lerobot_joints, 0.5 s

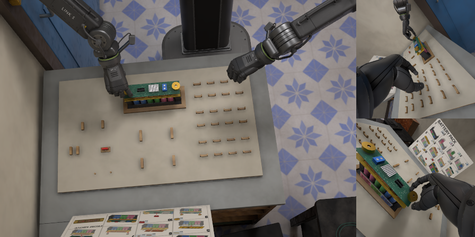R joints 62 74 -106 116 16 -34 73, 426 -300 114, 1 0 -100, 98 19 1, 13, tips 1 22 105, 26 56 106, 5 38 59, -9 35 52, -18 34 48. L joints 57 46 -91 109 69 -29 -21, 423 45 143, 12 -13 -98, -16 98 -15, 13, tips 12 -21 105, 13 -57 105, 6 -37 62, -8 -34 55, -18 -32 50. Torso joints 923. Base. Camera 961 -103 1364, -32 -3 -95, 7 100 -6
{"right_j1.pos": 62.2, "right_j2.pos": 74.2, "right_j3.pos": -106.1, "right_j4.pos": 115.5, "right_j5.pos": 16.2, "right_j6.pos": -34.4, "right_j7.pos": 73.1, "right_grip.pos": 16, "right_thumb_x.pos": 0.5, "right_thumb_y.pos": 22.0, "right_thumb_z.pos": 104.8, "right_index_x.pos": 25.6, "right_index_y.pos": 56.5, "right_index_z.pos": 105.7, "right_middle_x.pos": 5.4, "right_middle_y.pos": 37.9, "right_middle_z.pos": 58.7, "right_ring_x.pos": -8.6, "right_ring_y.pos": 34.7, "right_ring_z.pos": 52.4, "right_little_x.pos": -17.8, "right_little_y.pos": 34.0, "right_little_z.pos": 47.7, "left_j1.pos": 57.0, "left_j2.pos": 46.2, "left_j3.pos": -91.1, "left_j4.pos": 109.1, "left_j5.pos": 69.3, "left_j6.pos": -29.3, "left_j7.pos": -21.4, "left_grip.pos": 17, "left_thumb_x.pos": 12.4, "left_thumb_y.pos": -21.0, "left_thumb_z.pos": 104.9, "left_index_x.pos": 12.6, "left_index_y.pos": -57.3, "left_index_z.pos": 105.1, "left_middle_x.pos": 5.7, "left_middle_y.pos": -36.6, "left_middle_z.pos": 62.0, "left_ring_x.pos": -8.0, "left_ring_y.pos": -34.1, "left_ring_z.pos": 55.4, "left_little_x.pos": -17.6, "left_little_y.pos": -32.5, "left_little_z.pos": 50.3, "t1.pos": 922.8, "forward.pos": 0.0, "left.pos": 0.0, "turn_left.pos": 0.0}

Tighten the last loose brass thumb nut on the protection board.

{"right_j1.pos": 62.2, "right_j2.pos": 74.2, "right_j3.pos": -106.1, "right_j4.pos": 115.5, "right_j5.pos": 16.2, "right_j6.pos": -34.4, "right_j7.pos": 73.1, "right_grip.pos": 0, "right_thumb_x.pos": 9.9, "right_thumb_y.pos": 35.7, "right_thumb_z.pos": 103.7, "right_index_x.pos": 20.9, "right_index_y.pos": 41.2, "right_index_z.pos": 102.3, "right_middle_x.pos": 5.4, "right_middle_y.pos": 37.9, "right_middle_z.pos": 57.9, "right_ring_x.pos": -8.6, "right_ring_y.pos": 34.7, "right_ring_z.pos": 52.3, "right_little_x.pos": -17.4, "right_little_y.pos": 34.1, "right_little_z.pos": 47.8, "left_j1.pos": 57.0, "left_j2.pos": 46.2, "left_j3.pos": -91.1, "left_j4.pos": 109.2, "left_j5.pos": 69.2, "left_j6.pos": -29.3, "left_j7.pos": -21.4, "left_grip.pos": 16, "left_thumb_x.pos": 12.6, "left_thumb_y.pos": -21.1, "left_thumb_z.pos": 105.0, "left_index_x.pos": 12.6, "left_index_y.pos": -57.8, "left_index_z.pos": 105.2, "left_middle_x.pos": 5.6, "left_middle_y.pos": -36.6, "left_middle_z.pos": 62.2, "left_ring_x.pos": -8.1, "left_ring_y.pos": -34.2, "left_ring_z.pos": 54.8, "left_little_x.pos": -17.4, "left_little_y.pos": -32.5, "left_little_z.pos": 50.5, "t1.pos": 922.8, "forward.pos": 0.0, "left.pos": 0.1, "turn_left.pos": 0.0}
